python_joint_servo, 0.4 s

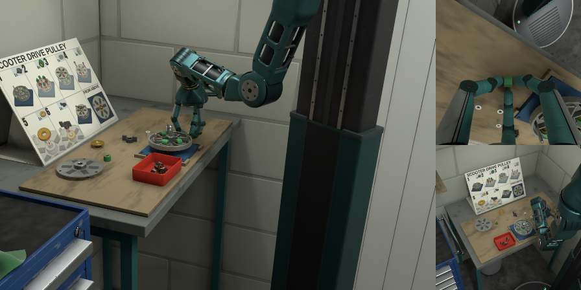R joints 84 11 90 -37 -85 -114, 58 -394 34, 0 0 -100, 88 47 0, 25, tips 0 -20 152, 18 10 152, -18 10 152. Torso joints 845. Base. Camera 1057 730 594, -66 -66 -37, -72 69 6
arm.servo_j([1.458, 0.190, 1.568, -0.643, -1.482, -1.982])
arm.gripper.move(0.025)
arm.move_thumb(0.000, -0.020, 0.152)
arm.move_index(0.018, 0.010, 0.152)
arm.move_middle(-0.018, 0.010, 0.152)
torso.move(0.845)
base.move(0.000, 0.000, 0.000)

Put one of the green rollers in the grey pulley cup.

arm.servo_j([1.458, 0.190, 1.564, -0.644, -1.477, -1.978])
arm.gripper.move(0.017)
arm.move_thumb(0.000, -0.015, 0.152)
arm.move_index(0.014, 0.008, 0.152)
arm.move_middle(-0.014, 0.008, 0.152)
